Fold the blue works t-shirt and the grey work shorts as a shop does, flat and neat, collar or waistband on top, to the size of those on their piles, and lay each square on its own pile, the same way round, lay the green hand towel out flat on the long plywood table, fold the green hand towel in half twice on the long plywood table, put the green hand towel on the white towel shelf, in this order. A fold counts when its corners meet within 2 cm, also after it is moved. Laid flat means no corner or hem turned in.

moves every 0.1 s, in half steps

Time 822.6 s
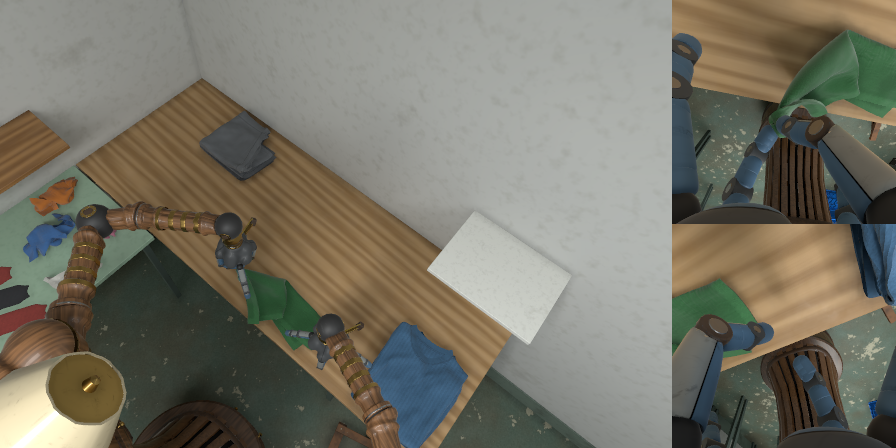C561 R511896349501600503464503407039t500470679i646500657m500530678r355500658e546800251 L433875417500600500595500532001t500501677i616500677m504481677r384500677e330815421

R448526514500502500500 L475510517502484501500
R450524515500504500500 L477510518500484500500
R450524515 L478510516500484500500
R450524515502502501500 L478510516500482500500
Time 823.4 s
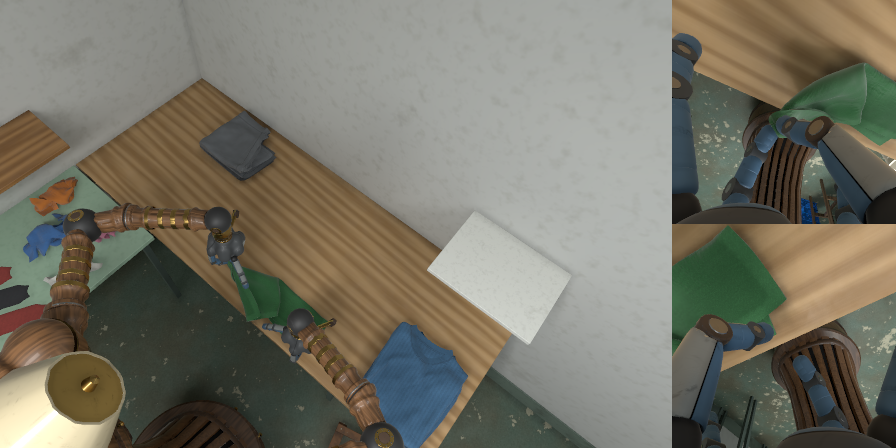C561 R490907356502600503460503408039t500470679i646500657m500530678r355500658e542809267 L424880424500600500584500554001t500501677i616500677m505481677r384500677e321818419

R481510505 L492504503500494500500
R488504501 L496502500500496500500
hold
R499498497
hold
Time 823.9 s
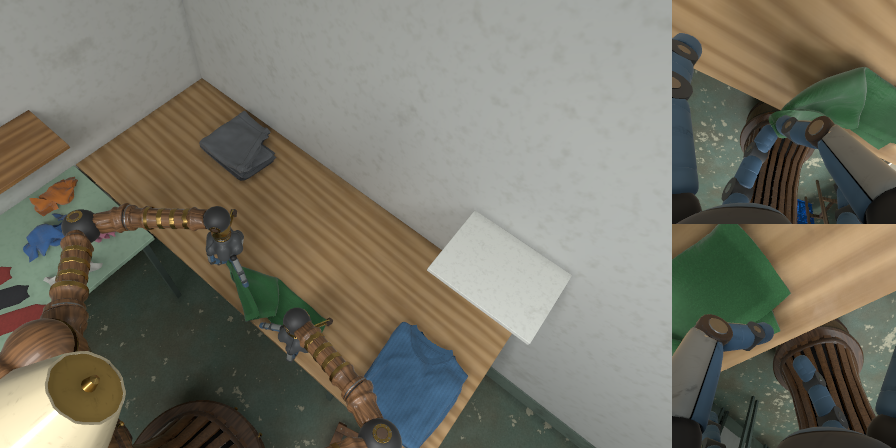C561 R488908357501600503460503408039t500470679i646500657m500530678r355500658e541810270 L423881425500600500583500556001t500501677i616500677m505481677r384500677e319819419

hold
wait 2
R502500495 L502498496
L502496495
hold
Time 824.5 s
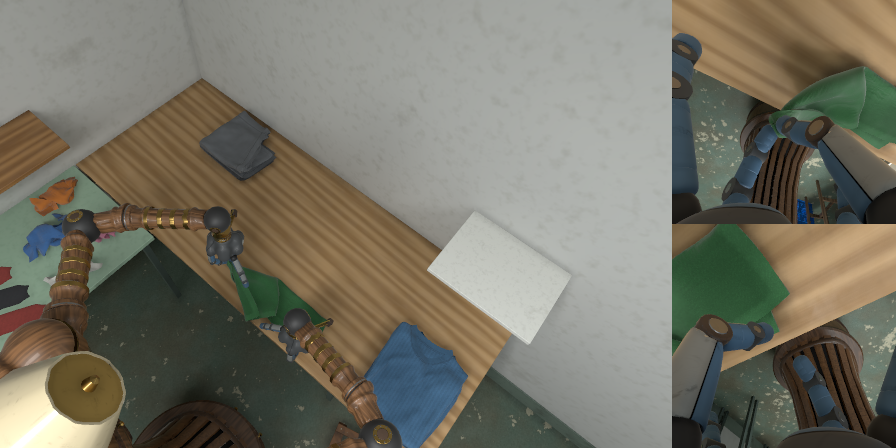C561 R488908356501600503460503408039t500470679i646500657m500530678r355500658e541810269 L423881425500600500583500556001t500501677i616500677m505481677r384500677e320819419

R501498498
hold
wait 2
R498502499t500501500m500499500
R497504501t500503499i499500501m500496499r501500501
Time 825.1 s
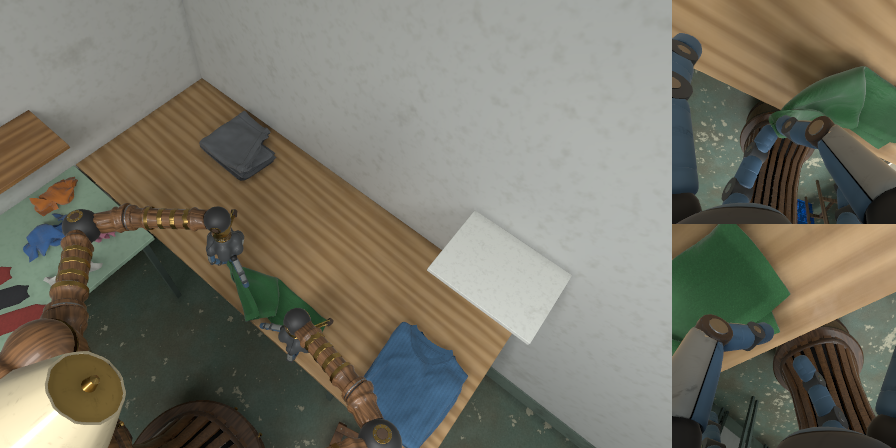C561 R488909357501600503460503408039t500471679i646500657m500529678r355500658e541810269 L423881425500600500583500556001t500501677i616500677m505481677r384500677e320819419

R494506504503502499500t500501500i500500501m500499500r499500500
R493510506t500504499i499500502m500495498r501500501
R490516509502504501500t500499501i501500500m500501501r500500499
R489520510503504499500e489528515
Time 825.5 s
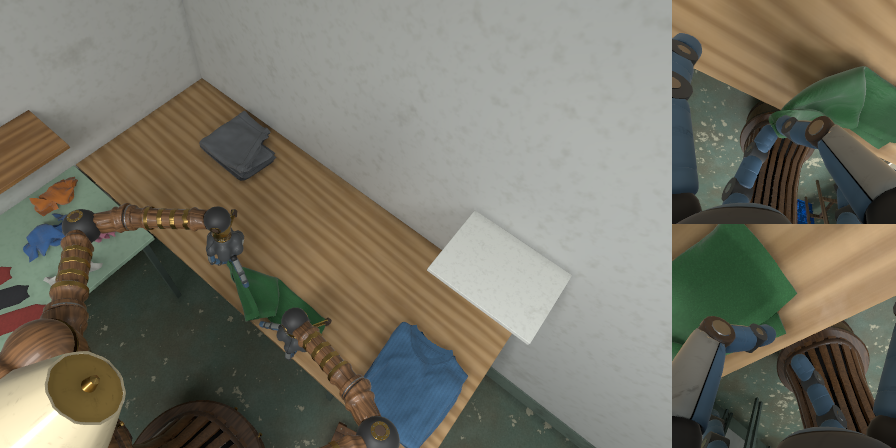C561 R486912359502600504458504410034t500473678i645500658m500527678r358500661e540812271 L423881425500600500583500556001t500501677i616500677m505481677r384500677e320819419

R491522511503504499500r496500496e489526515 Le507510499
R490522509503504499500r497500497
R490522507503504499500r497500497
R493522506503504499500 L499498497
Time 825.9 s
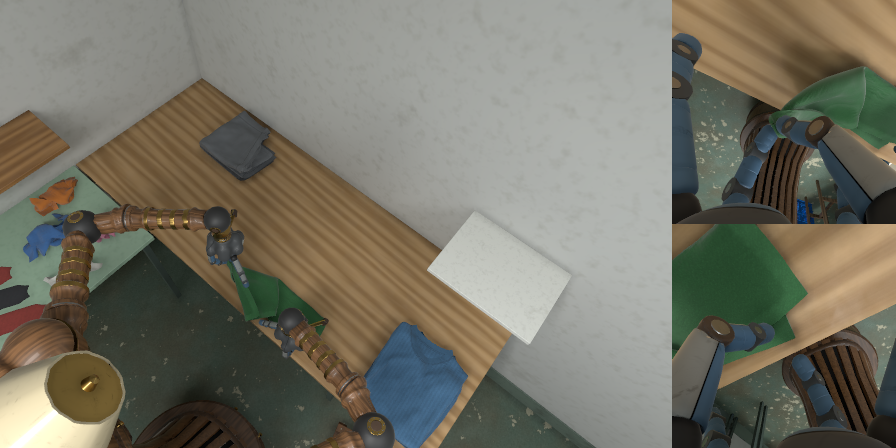C561 R484917361503600505455506411037t500472679i646500657m500528679r360500662e538817274 L423881425500600500583500556001t500501677i616500677m505481677r384500677e320820418

R496524505503504499500r497500497
R497524503r497500497
R496524500r497500497
R496524498r497500497
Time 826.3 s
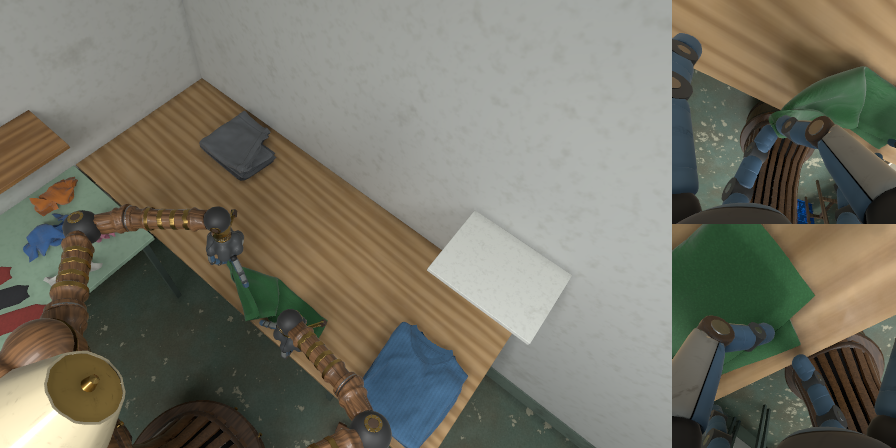C561 R483923362503600506454507412037t500472679i646500657m500528679r362500665e537820275 L423881425500600500583500556001t500501677i616500677m505481677r384500677e320820418

R499522497
R501516498r495500496
R501510498
R499506497r494500495
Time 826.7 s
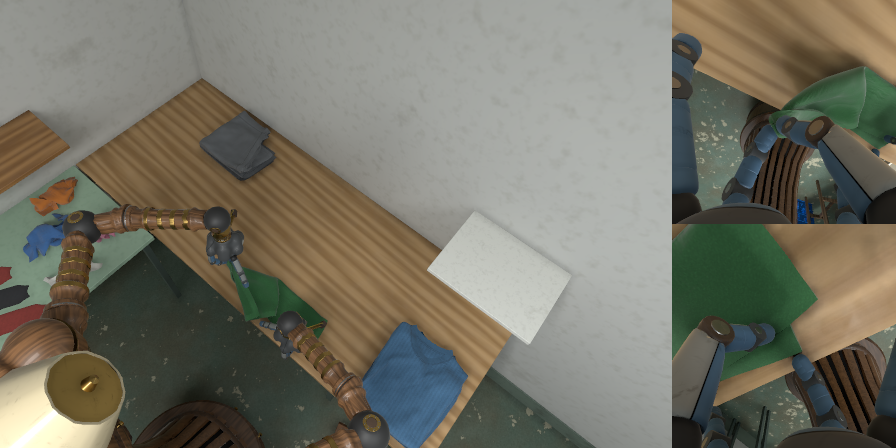C561 R483926363503600506454507412036t500472679i646500657m500528679r359500662e536822276 L423881425500600500583500556001t500501677i616500677m505481677r384500677e320820418

Rr495500496
Rr495500496
hold
R500502496500500500500
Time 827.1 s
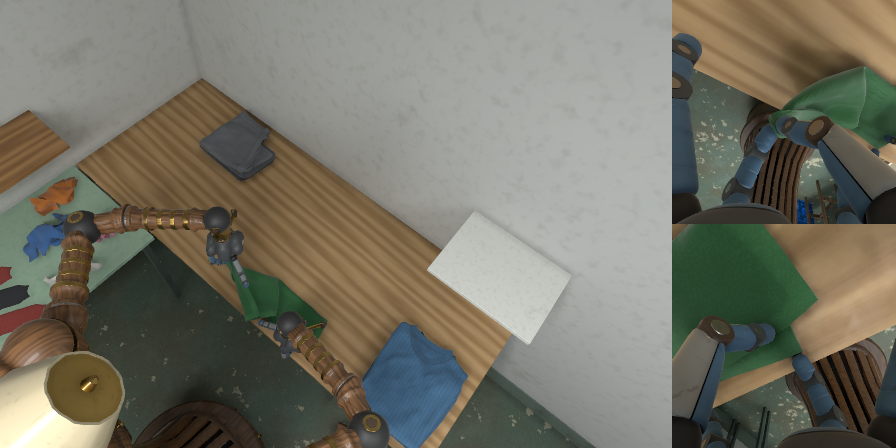C561 R483926363503600507454507412036t500472679i646500657m500528679r356500659e536823276 L423881425500600500583500556001t500501677i616500677m505481677r384500677e320820418

Rr498500498
Rt500502500m500497500r498500498
R501500498500500500500t500505500m500495500
R502500501503500499500m500495500
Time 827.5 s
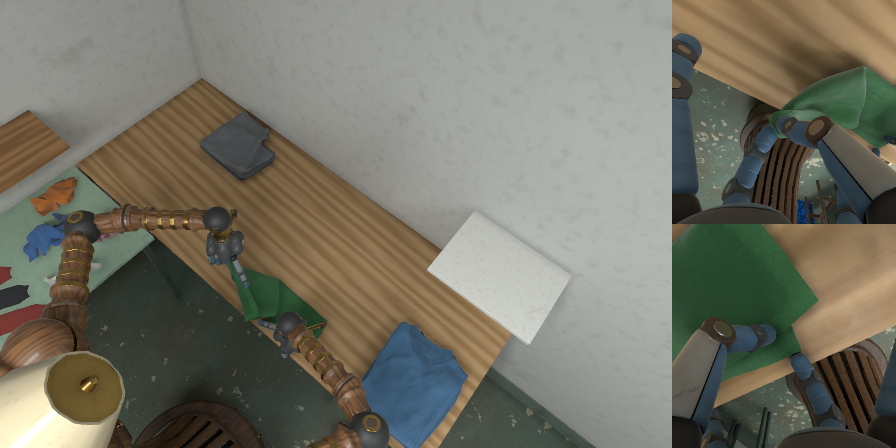C561 R483926363504600507454508412030t500475679i646500657m500525679r356500660e536823276 L423881425500600500583500556001t500501677i616500677m505481677r384500677e320820418

Rt500505500m500495500
R501502498503500499500t500505500m500495500
R503502499t500505500m500494500
R503502499501500498500t500505500m500494500
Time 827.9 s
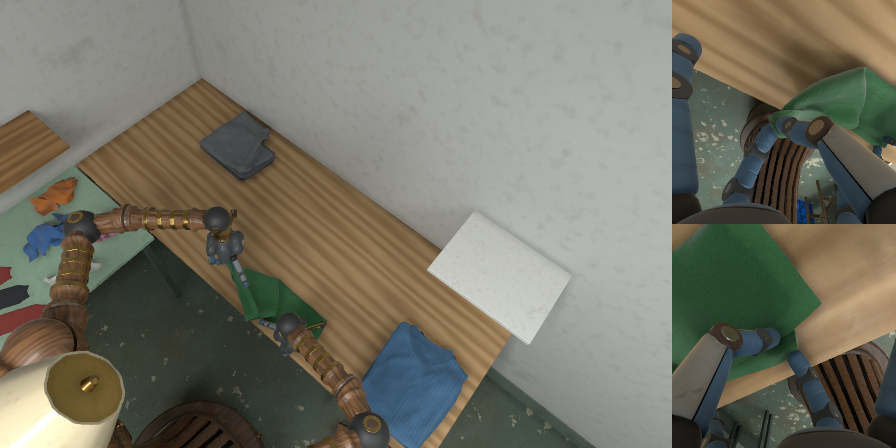C561 R484926364505599509454511412019t500481679i646500657m500519679r356500660e536823275 L423881425500600500583500556001t500501677i616500677m505481677r384500677e320820418

R502502501503500499500t500505500m500494500
R502502501503500499500t500505500m500494500
Rt500505500m500494500
R501502498503500499500t500506499m500493499
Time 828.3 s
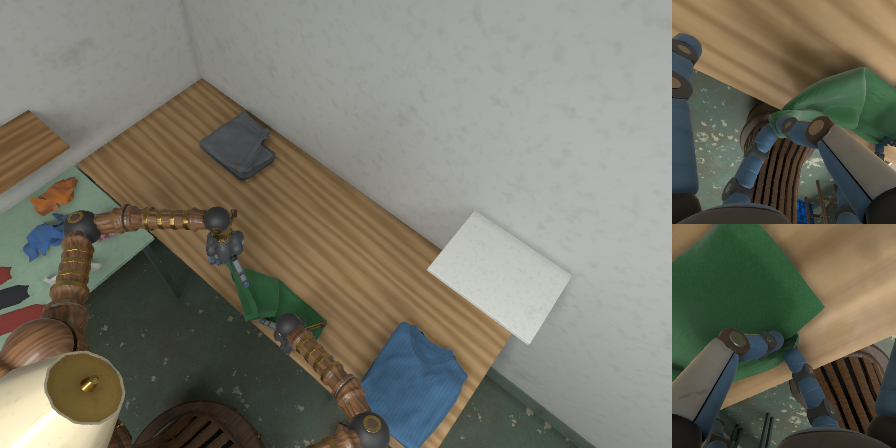C561 R484926365506599511454513412007t500486679i646500657m500512680r356500660e536823275 L423881425500600500583500556001t500501677i616500677m505481677r384500677e320820418

R503502499t500501499m500493499
R503502499503500499500m500492501
R502502501m500492500
R502504501503500499500t500502499m500493499
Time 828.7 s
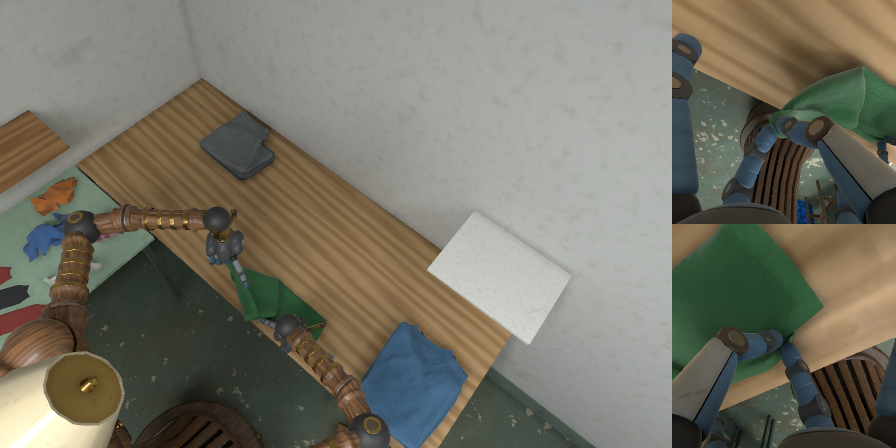C561 R484926365507599513454515412003t500484680i646500657m500506682r356500660e536823275 L423881425500600500583500556001t500501677i616500677m505481677r384500677e320820418

Rt500509496i497500503m500490492r499500499
Rt500514492i493500506m500483486r503500503
Rt500517490i493500506m500477482r507500506
Ri492500506m500476483r509500507
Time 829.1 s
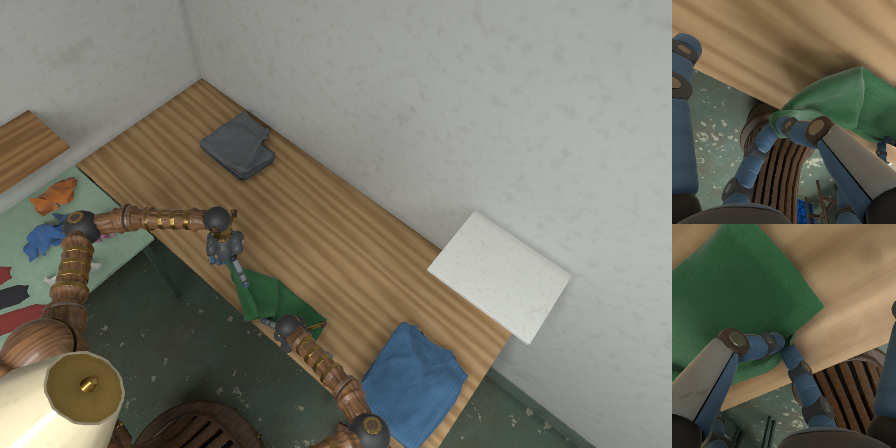C561 R485926365507599514454515412002t500487678i640500663m500508681r361500664e536823274 L423881425500600500583500556001t500501677i616500677m505481677r384500677e320820418

Rt500514492i492500506r509500506
Ri492500506r507500505
Ri492500505r507500504
Ri492500505r508500505
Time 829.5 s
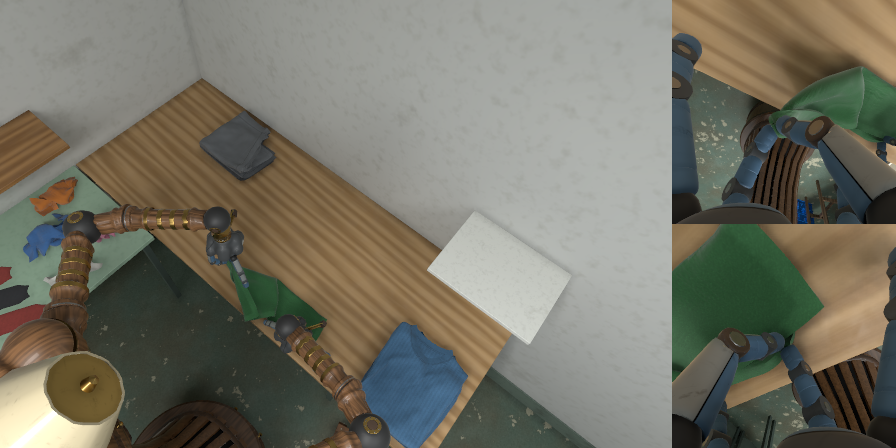C561 R485926365507599514454515412002t500487678i630500670m500508681r372500671e536823274 L423881425500600500583500556001t500501677i616500677m505481677r384500677e320820418

Ri492500505
Ri492500505r506500503
hold
Rr503500502
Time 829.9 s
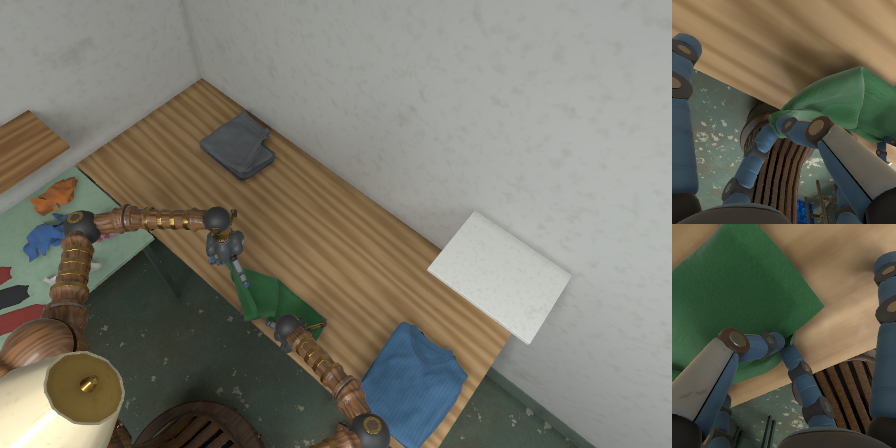C561 R485926365507599514454515412002t500487678i621500675m500508681r379500675e536823274 L423881425500600500583500556001t500501677i616500677m505481677r384500677e320820418

Rr504500502
Rr503500501
R502500496r501500500
R502498496r502500500
R501494498r503500501
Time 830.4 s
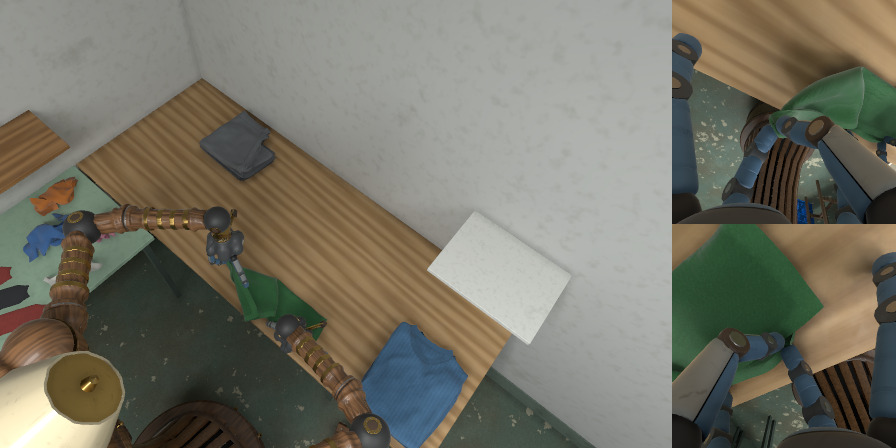C561 R485926365507599514454515412002t500487678i621500676m500509681r382500676e536823274 L423881425500600500583500556001t500501677i616500677m505481677r384500677e320820418

R499488497
R499484497
R499480497
R498478499
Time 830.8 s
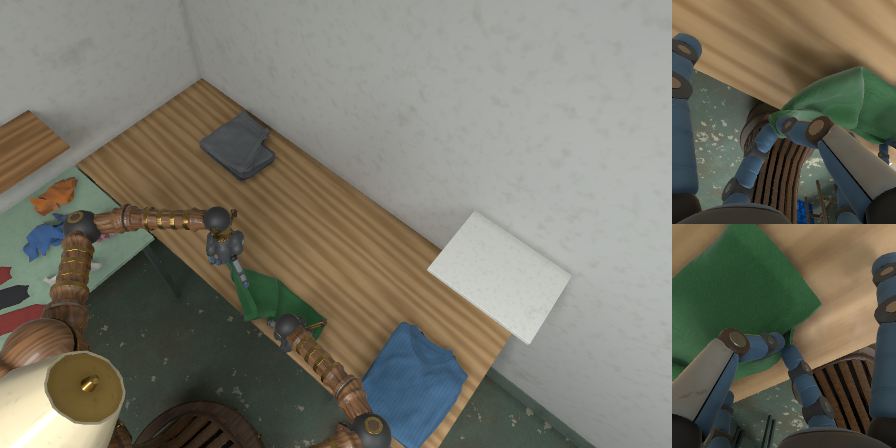C561 R485923365507599514454516412002t500487678i621500676m500509681r384500677e537821274 L423881425500600500583500556001t500501677i616500677m505481677r384500677e320820418

R497480501497500501500
R497480501
R497480501497500501500
R497480503
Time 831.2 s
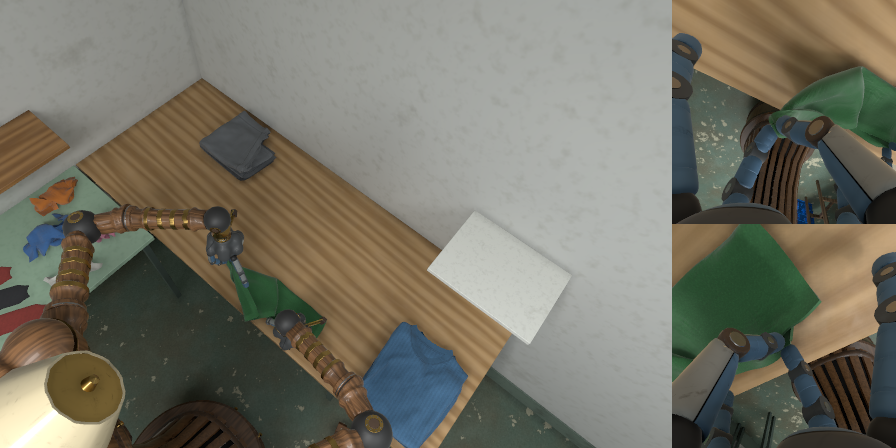C561 R484919366506599512454514412002t500487678i621500676m500509681r384500677e537819275 L423881425500600500583500556001t500501677i616500677m505481677r384500677e320820418

R498480504497502501500
R497482503
R497486503
R497492501
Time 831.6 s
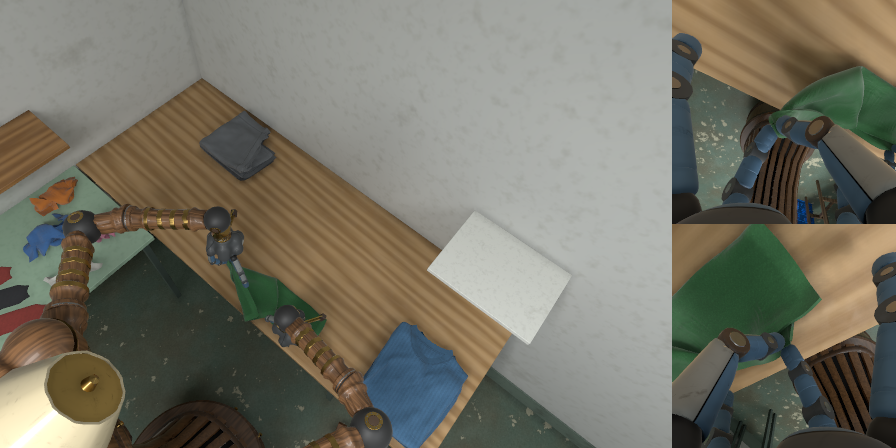C561 R483915367506599511454512412002t500487678i621500676m500509681r384500677e537817277 L423881425500600500583500556001t500501677i616500677m505481677r384500677e320820418

hold
R501498498
hold
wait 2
R500494496
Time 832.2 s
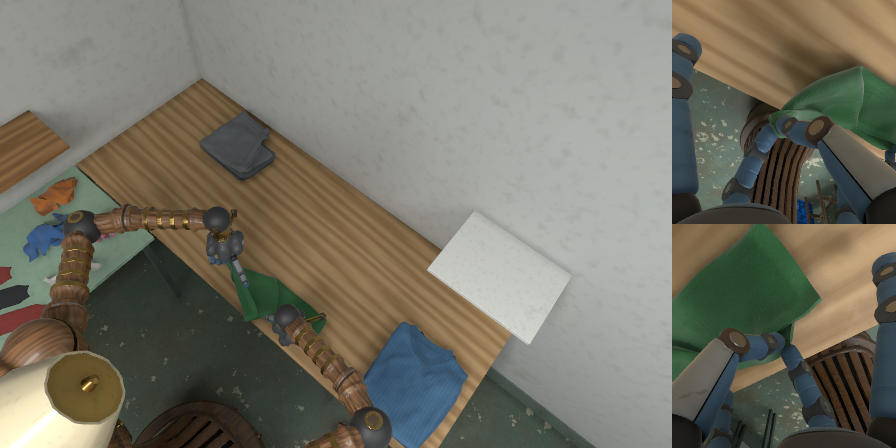C561 R483915368506599511454512412002t500487678i621500676m500509681r384500677e537816277 L423881425500600500583500556001t500501677i616500677m505481677r384500677e320820418

R501490494 L502496496
R502482495499500502500 L502492496
R507474494 L502490496500498500500
R510466493497500501500 L502490495
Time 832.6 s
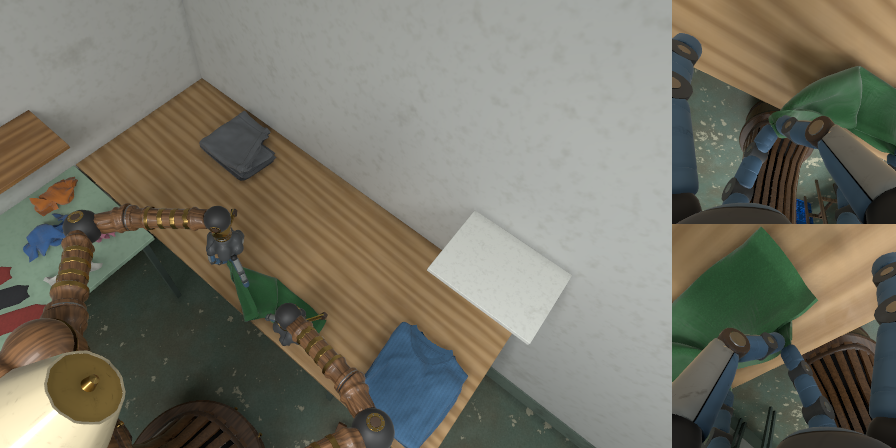C561 R484910367505599510453511412002t500487678i621500676m500509681r384500677e537814276 L424880425500600500582500557001t500501677i616500677m505481677r384500677e320819419

R508458491 L502488495
R508456491497498501500 L502486495
R511456490 L502484495
R511456490497500501500 L502484495
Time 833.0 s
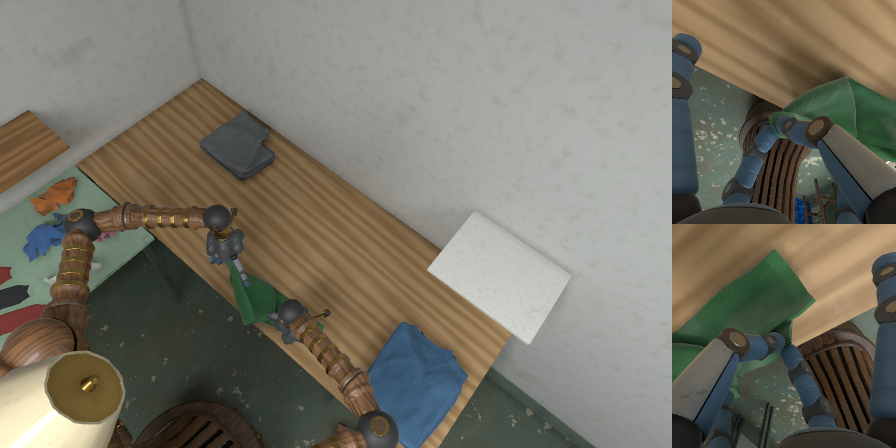C561 R486901365505600508454510412002t500487678i621500676m500509681r384500677e539808274 L424877424500600500582500557001t500501677i616500677m505481677r384500677e321818419

R509456489 L502484495500498500500
R511454490497500501500 L502484496
R512456488 L502482496
R512456488497500501500 L502480495
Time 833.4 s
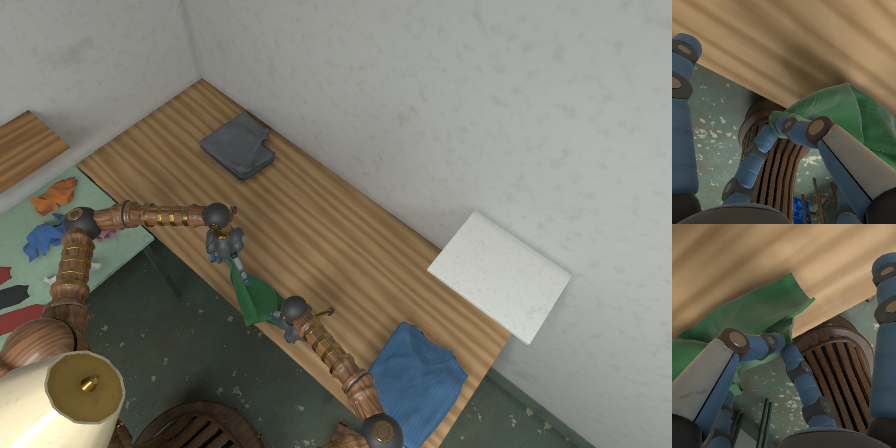C561 R489891363504600507454508412002t500487678i621500676m500509681r384500677e541803272 L425874424500600500582500557001t500501677i616500677m505481677r384500677e321816419

R512456488497500503500 L501480494
R515456487 L500478496500498500500e507480505
R515454485497502501500 L499476497e504468506
R514454484 L499474497e504462506
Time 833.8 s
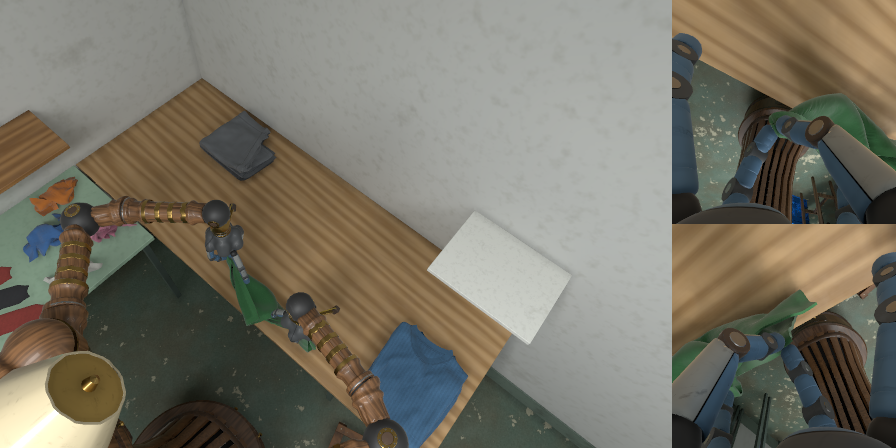C561 R492881361503600505453506412002t500487678i621500676m500509681r384500677e542797268 L425869424500600500581500558001t500501677i616500677m505481677r384500677e321811420

R514454484497500501500 L500474496e507466505
R514456482 L498474495500498500500e503474503
R513456481497502501500 L496474494e505480502
R511456481497502501500 L494474493e504486502
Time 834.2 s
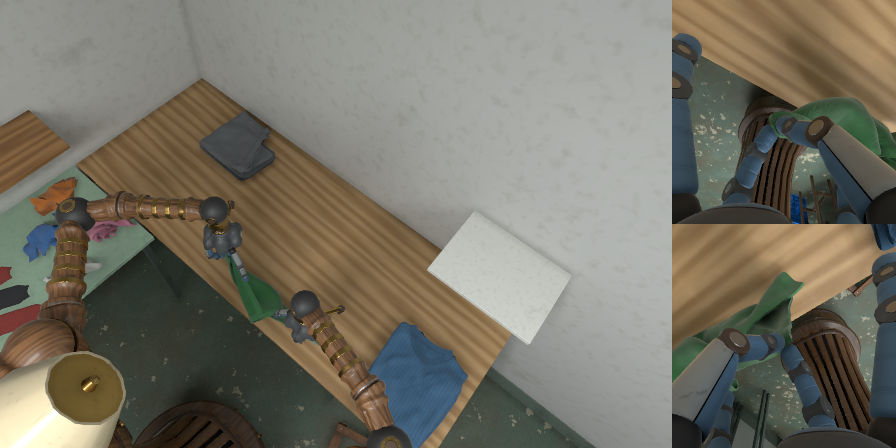C561 R495871357502600503453504412002t500487678i621500676m500509681r384500677e543791264 L424864423500600500581500559001t500501677i616500677m505481677r384500677e320805421

R511456481497500503500 L494472493500498500500e504488502
R510460478 L492472492e502490501
R509460475497500501500 L491472490
R505462474497502501500e499490493 L490474489e497468501
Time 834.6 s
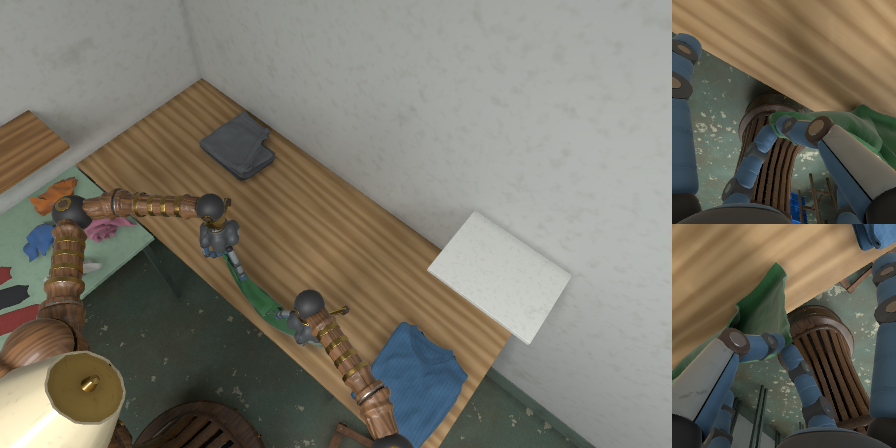C561 R497862353501600502453502412002t500488678i621500676m500509681r384500677e544786259 L423858421500600500580500559001t500501677i616500677m505481677r384500677e319802421

R501464472497502501500e503490484 L489474486500498500500e493448497
R498466471e502482481 L486474483e493458501
R498466469497500501500 L484476482500498500500
R493470466 L482478481
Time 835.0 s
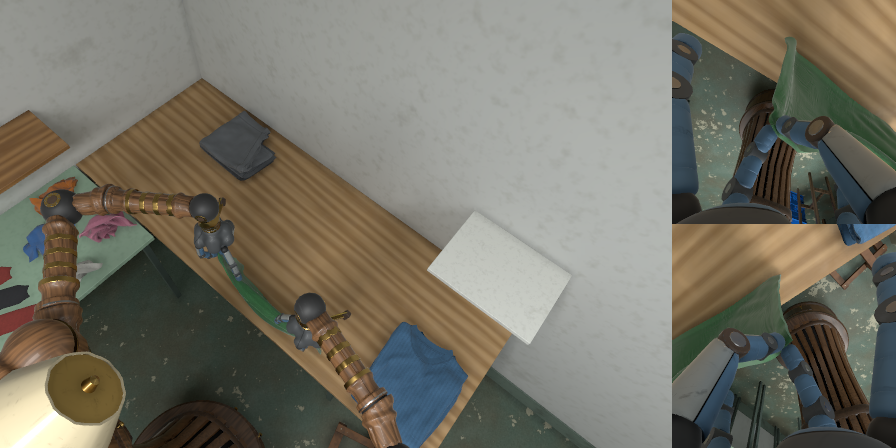C561 R497855346500600500452500412002t500488678i621500676m500509681r384500677e545782254 L419853418500600500580500561001t500501677i616500677m505481677r384500677e316793420

R490472467 L479478478
R487474464500502500500 L478480475499498502500
R484476462 L477480472
R483478460 L476482470
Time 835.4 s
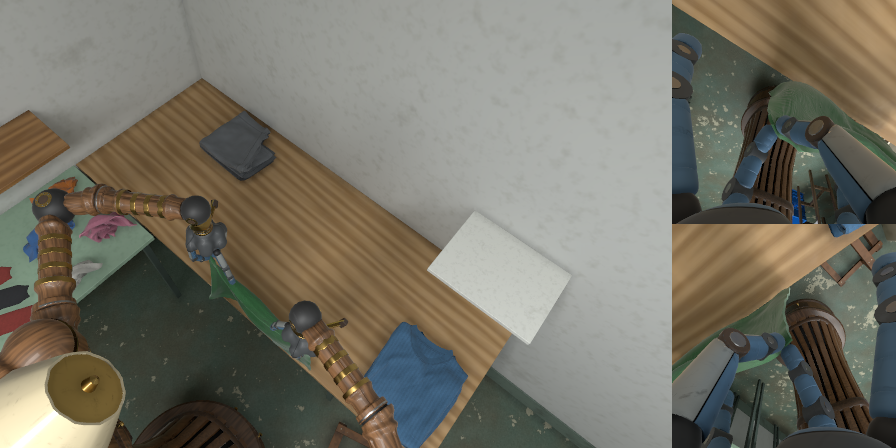C561 R494850339500600500451501413002t500488678i621500676m500509681r384500677e545778249 L414849413500600500579500561001t500501677i616500677m505481677r384500677e312791419

R482478462499502502500 L476484470
R484482467 L480486476500498500500
R487488475 L483488479
R490492483 L489492486
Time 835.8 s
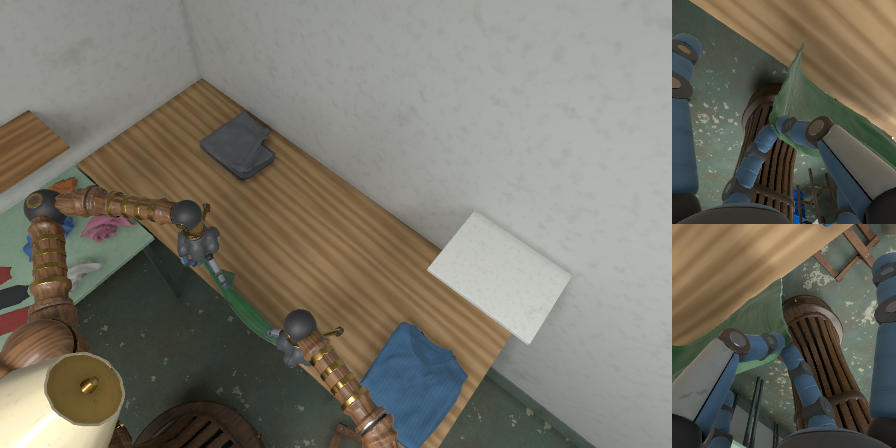C561 R490846332500600500451500413002t500488678i621500676m500509681r384500677e546776244 L410846408500600500579500562001t500501677i616500677m505481677r384500677e308789417

R494494489 L492494492
hold
R500498496
hold
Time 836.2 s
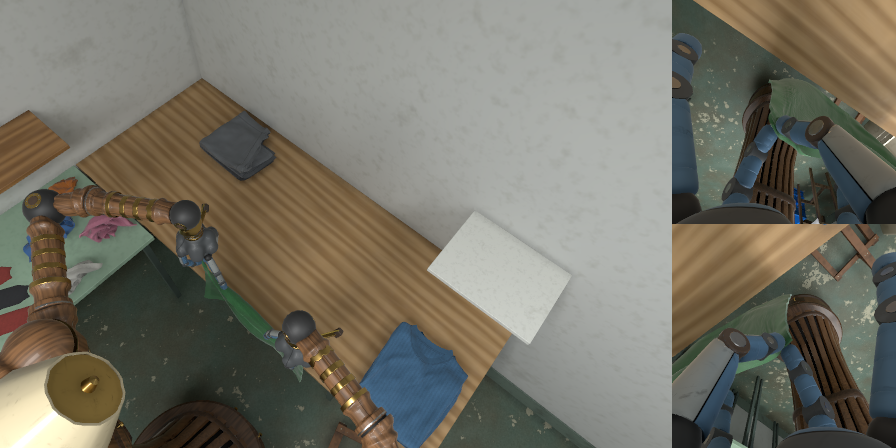C561 R490846331500600500451500413002t500488678i621500676m500509681r384500677e546775243 L410846408500600500579500562001t500501677i616500677m505481677r384500677e307789417

L500498496
hold
hold
hold
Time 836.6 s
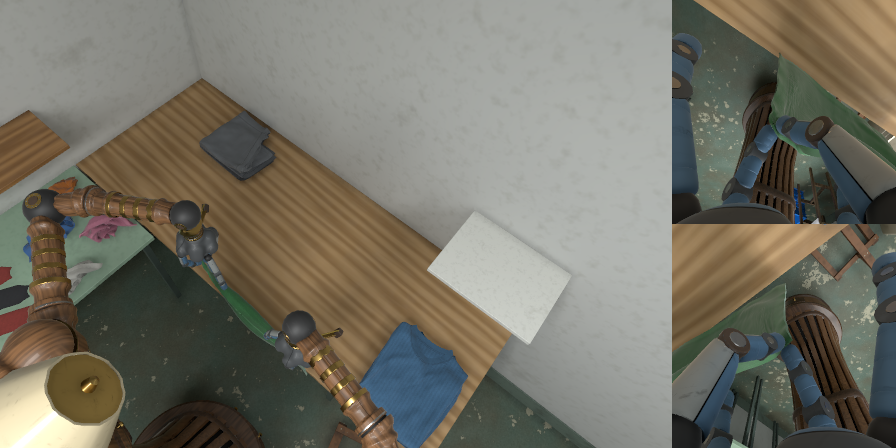C561 R490846331500600500451500413002t500488678i621500676m500509681r384500677e546775243 L410846408500600500579500562001t500501677i616500677m505481677r384500677e307789417

hold
hold
hold
hold
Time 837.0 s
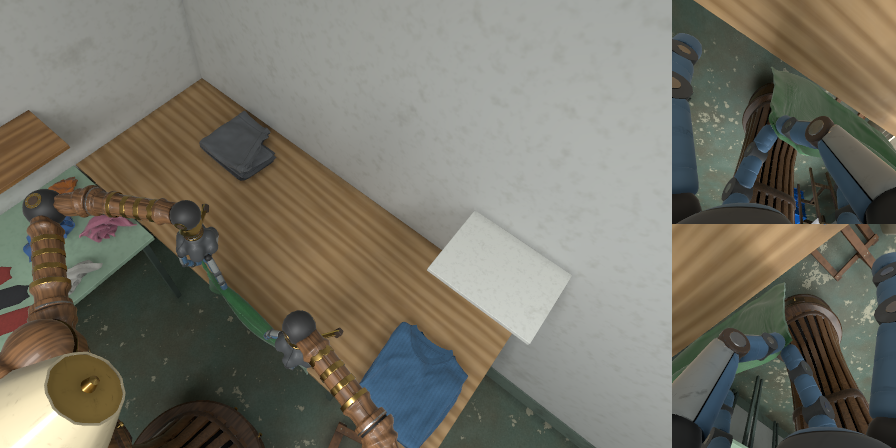C561 R490846331500600500451500413002t500488678i621500676m500509681r384500677e546775243 L410846408500600500579500562001t500501677i616500677m505481677r384500677e307789417

hold
hold
hold
hold
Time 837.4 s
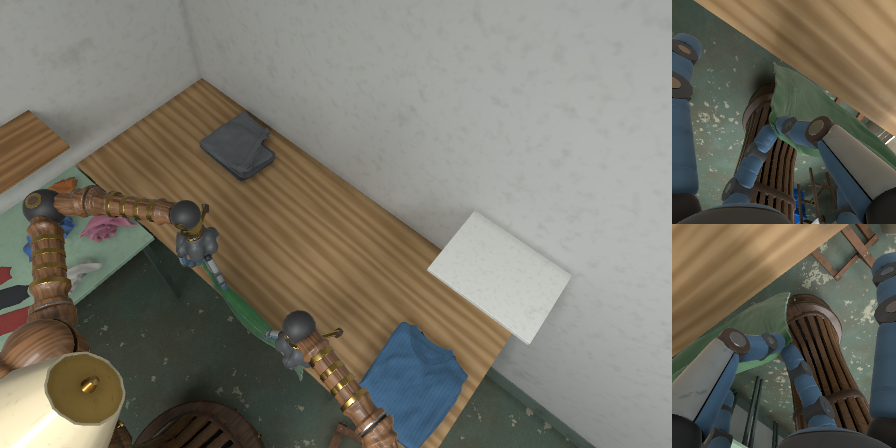C561 R490846331500600500451500413002t500488678i621500676m500509681r384500677e546775243 L410846408500600500579500562001t500501677i616500677m505481677r384500677e307789417

hold
hold
hold
hold
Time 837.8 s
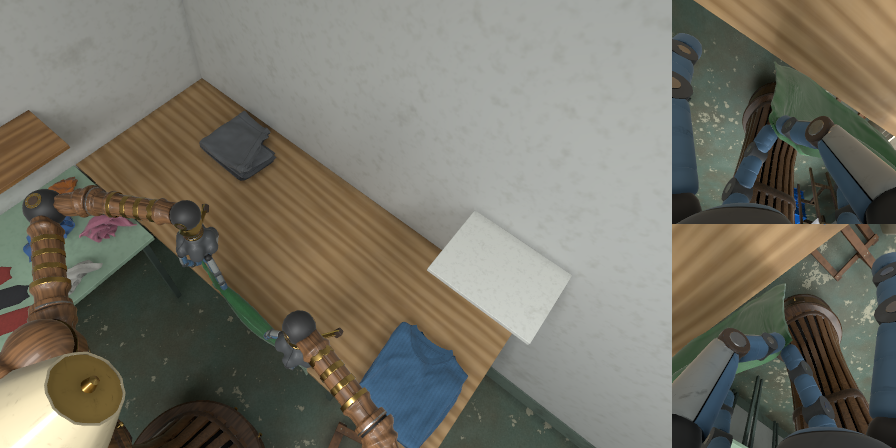C561 R490846331500600500451500413002t500488678i621500676m500509681r384500677e546775243 L410846408500600500579500562001t500501677i616500677m505481677r384500677e307789417

hold
hold
hold
hold
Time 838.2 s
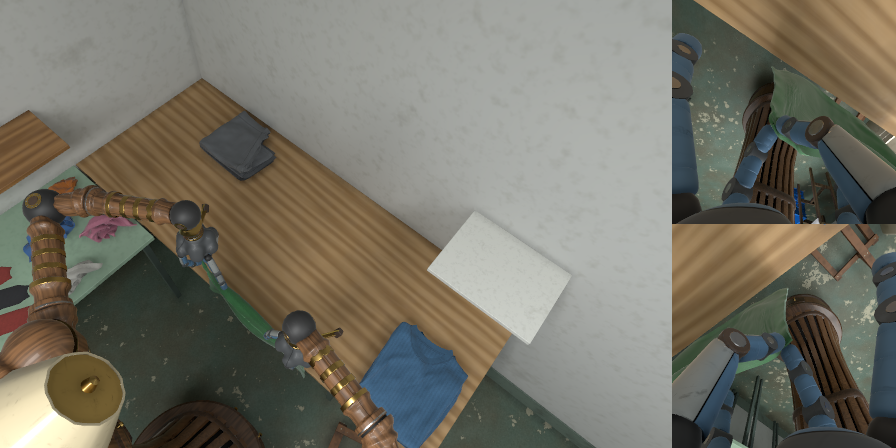C561 R490846331500600500451500413002t500488678i621500676m500509681r384500677e546775243 L410846408500600500579500562001t500501677i616500677m505481677r384500677e307789417

hold
hold
hold
hold
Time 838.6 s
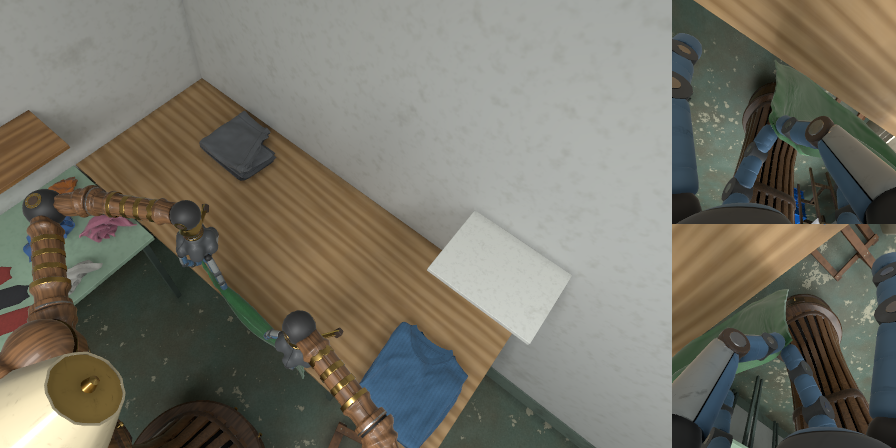C561 R490846331500600500451500413002t500488678i621500676m500509681r384500677e546775243 L410846408500600500579500562001t500501677i616500677m505481677r384500677e307789417

hold
hold
hold
hold
